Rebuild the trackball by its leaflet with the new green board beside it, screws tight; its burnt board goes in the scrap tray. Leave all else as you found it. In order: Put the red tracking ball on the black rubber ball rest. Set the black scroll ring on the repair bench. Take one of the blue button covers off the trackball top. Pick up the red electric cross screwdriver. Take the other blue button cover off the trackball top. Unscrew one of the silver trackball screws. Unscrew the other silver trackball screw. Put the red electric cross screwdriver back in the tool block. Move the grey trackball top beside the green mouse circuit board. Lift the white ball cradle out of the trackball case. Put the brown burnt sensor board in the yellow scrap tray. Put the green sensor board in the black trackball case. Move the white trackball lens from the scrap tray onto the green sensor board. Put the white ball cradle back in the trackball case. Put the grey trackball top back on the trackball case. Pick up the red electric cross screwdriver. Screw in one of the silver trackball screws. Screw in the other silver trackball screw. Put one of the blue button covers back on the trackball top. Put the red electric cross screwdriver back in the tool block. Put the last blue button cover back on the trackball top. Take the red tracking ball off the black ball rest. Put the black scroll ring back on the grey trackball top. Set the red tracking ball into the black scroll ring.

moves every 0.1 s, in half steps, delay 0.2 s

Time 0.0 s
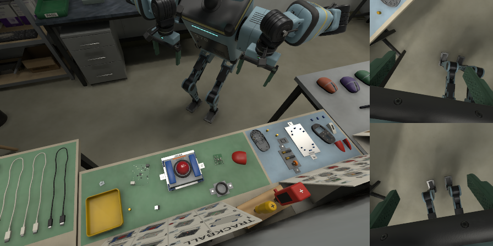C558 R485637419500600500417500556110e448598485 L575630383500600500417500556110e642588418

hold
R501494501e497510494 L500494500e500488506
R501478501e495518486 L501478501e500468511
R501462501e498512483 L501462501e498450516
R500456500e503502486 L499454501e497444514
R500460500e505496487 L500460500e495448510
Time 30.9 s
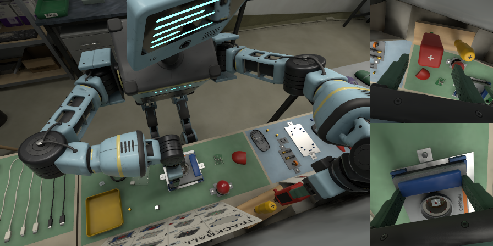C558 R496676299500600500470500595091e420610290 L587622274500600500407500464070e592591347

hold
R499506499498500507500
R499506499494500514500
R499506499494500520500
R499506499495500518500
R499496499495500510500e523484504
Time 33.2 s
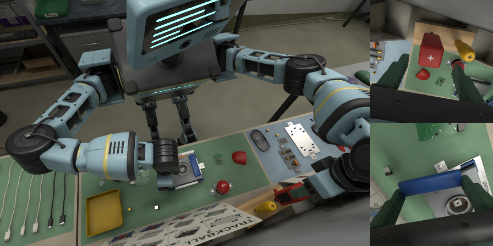C558 R487669289494600498501502600091e413605292 L587622274500600500407500464070e592591348

R469502461500536492500
R471504464500536492500
R474512467499534490500
R476524468497528491500
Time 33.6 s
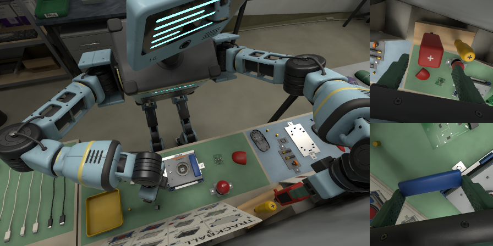C558 R480669280500600499527501596091e403607293 L587622274500600500407500464070e592591347

R477534470497522494500
R482542478500514497500
R491548487
R495542494
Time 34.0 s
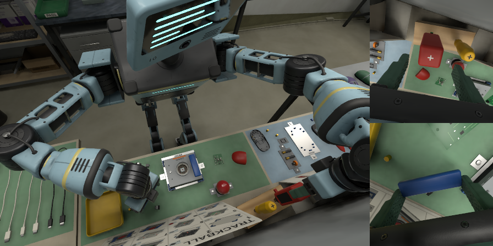C558 R475675273505600497546500589091e398611294 L587622274500600500407500464070e592591347

R499534499
R500524500e503504497
R501518501
R500508500
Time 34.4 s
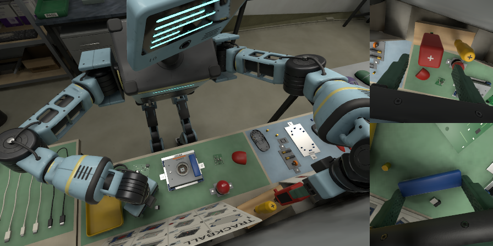C558 R474683273505600498547500588091e398614294 L587622274500600500407500464070e592591347

hold
hold
R500504500500500500513
hold
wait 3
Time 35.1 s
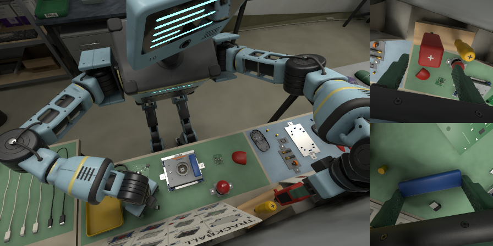C558 R474684272505600497547500588091e398614294 L587622274500600500407500464070e592591348

hold
hold
hold
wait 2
R500488500 L503514497500494500500
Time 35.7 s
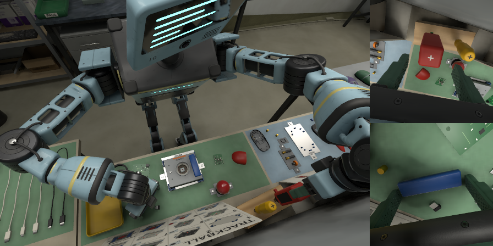C558 R474685272506600497547500588104e398614294 L587622274500600500407500464070e592591348

R500472500 L506532495501488501500
R503454503500496503500 L504546496501490501500
R507446507503492506503 L501554499500496500500
R519440518504488507500 L501564501
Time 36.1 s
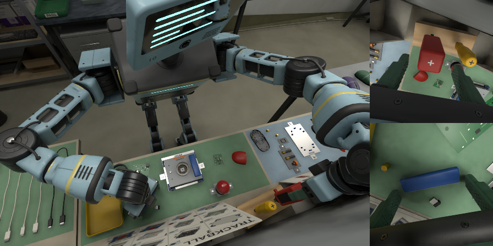C558 R474679273505600498546500589104e398612294 L588628273500600500409500459070e594594347

R533442529504484507500 L501572501
R541456535503476506500 L500566500e518520508
R545474537500468503500e543478493 L500548500500500500460e511514506
R551486540500466500500e546484493 L499524501500500500460
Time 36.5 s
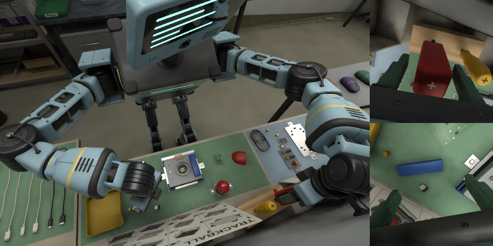C558 R481668278500600500534500594104e405607293 L588642273500600500409500459070e599599349

R557492546500466500500e553490492 L499508501500500500467
R563496550500466500500e558492492 L500500500
R565500552500466500500
R566500553500468500500
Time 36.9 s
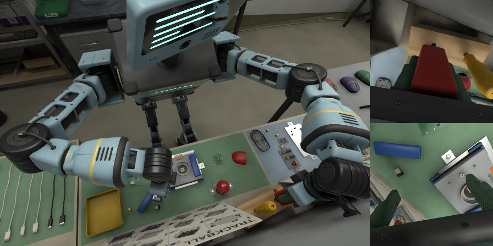C558 R492665288500600500509500600107e416604292 L588645273500600500409500459042e599601349

R566502553500468500500
R565502552500468500500
R561500547500468500500
R550498538501474499500
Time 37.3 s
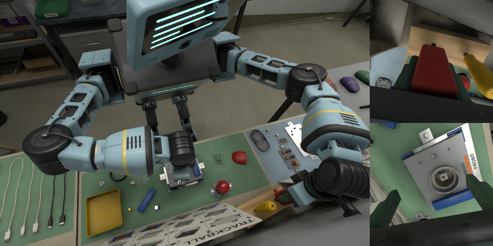C558 R507666299500600500485500599107e431604291 L588645273500600500409500459042e599601349

R534500528501482499500
R518500513
R506500503500498500500
hold
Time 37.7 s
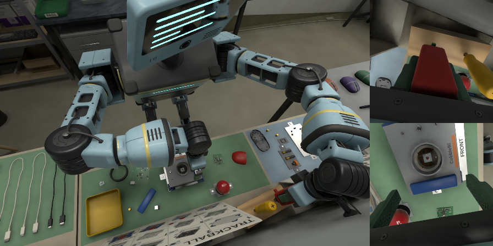C558 R515665305500600500471500596107e439604292 L588645273500600500409500459042e599601349

hold
R500512500e497498500
R500522500
R500524500
R500524500
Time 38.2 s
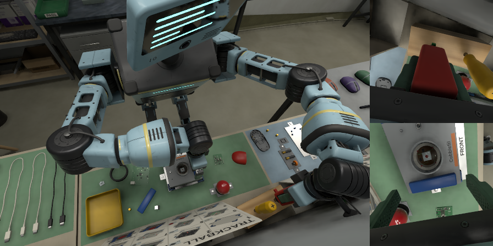C558 R515667305500600500471500596107e439604292 L588645273500600500409500459042e599601349

R500530500
R500536500
R500530500
R500520500
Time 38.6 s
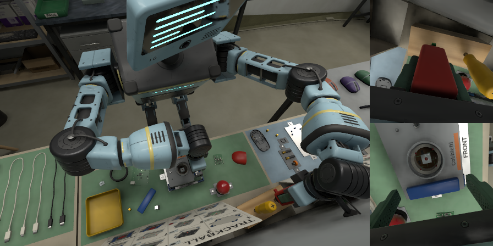C558 R515673305500600500471500596107e440608291 L588645273500600500409500459042e599601349

R500508500
hold
R500504500500500500472
hold
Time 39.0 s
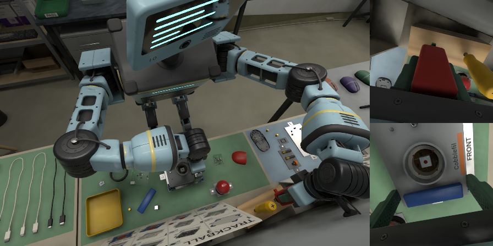C558 R515676305500600500471500596107e440609291 L588645273500600500409500459042e599601349

hold
hold
hold
hold
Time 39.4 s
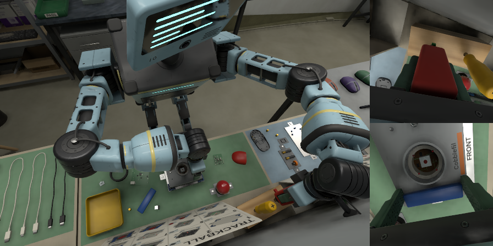C558 R515676305500600500471500596091e440609291 L588645273500600500409500459042e599601349

R500506500502500493500
R500506500503500486500
R500506500505500482500
R500506500505500482500
R500496500503500489500
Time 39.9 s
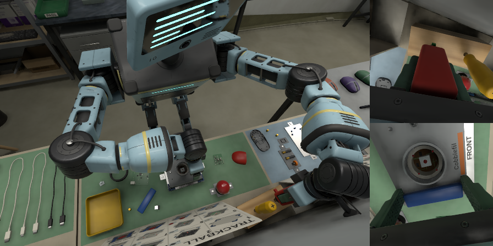C558 R515676305508600503471500596091e435611290 L588645273500600500409500459042e600601349

R500484500
R500484500
hold
hold
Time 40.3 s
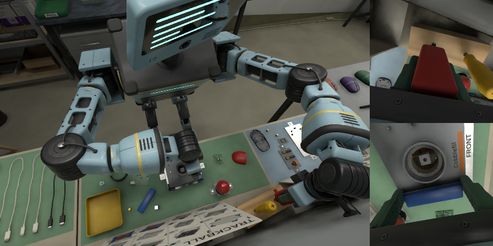C558 R515674305513599504471500596091e432611289 L588645273500600500409500459042e599601349

hold
R500488500
R503476500
R517474506498500504500
R534482512497500508500
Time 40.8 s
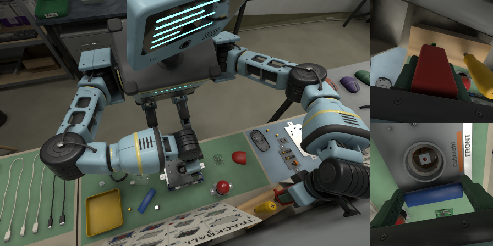C558 R515672305513599504471500596091e432610290 L588645273500600500409500459042e599601349

R556490519495500513500e582478517
R570502522495500515500
R563528520495500515500
R546550514494500511500
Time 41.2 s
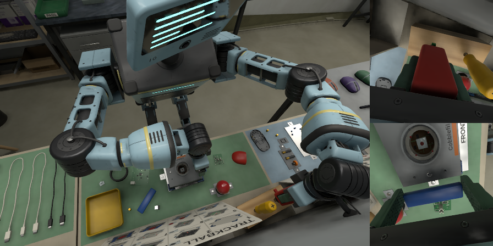C558 R523669308506600502471500596091e448606293 L588645273500600500409500459042e599601349

R525552506
R510544502
R501538501500500500500
R501532501
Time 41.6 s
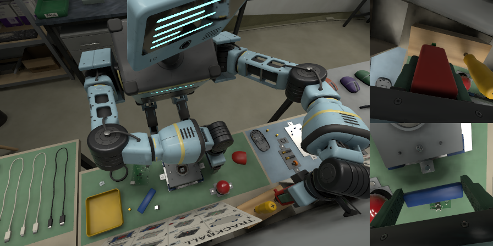C558 R532678311499600499471501596091e458611295 L588645273500600500409500459042e599601349

R500524500
R500518500
hold
R500506500
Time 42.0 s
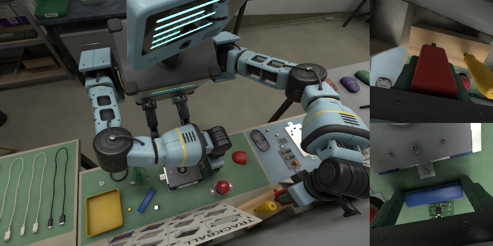C558 R532684311499600499471501596091e459614295 L588645273500600500409500459042e599601349

hold
hold
R500506500500500500513
hold
R499506501499500501500
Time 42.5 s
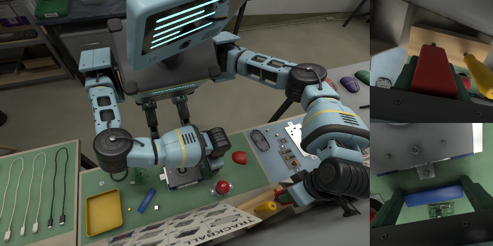C558 R532684311499600500471500596092e459614295 L588645273500600500409500459042e599601349

hold
hold
hold
R499490501
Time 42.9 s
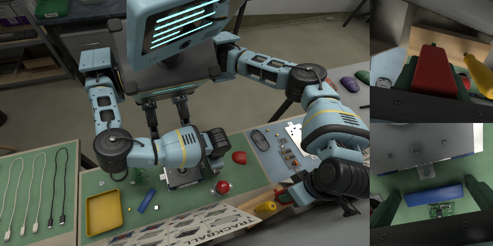C558 R532685311499600500471500596104e459614295 L588645273500600500409500459042e599601349

R499474501
R500452500
R500438500 L500498500
R499418499e491448508 L500488500
R493406498500500500482e486446508 L500474500
